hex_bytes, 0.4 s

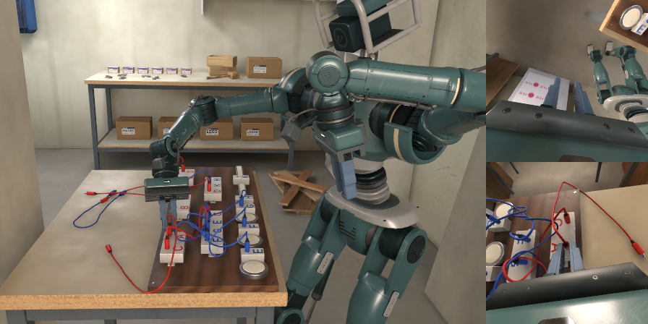R -170 506 1013, 15 72 -67, -97 0 -22, 11. L 190 289 741, 26 97 4, -18 1 98, 26. Base. Camera 1432, 1 31 95, 100 -3 0

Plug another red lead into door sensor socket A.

7E1801823800800800EF9800800800800800800C33800800800
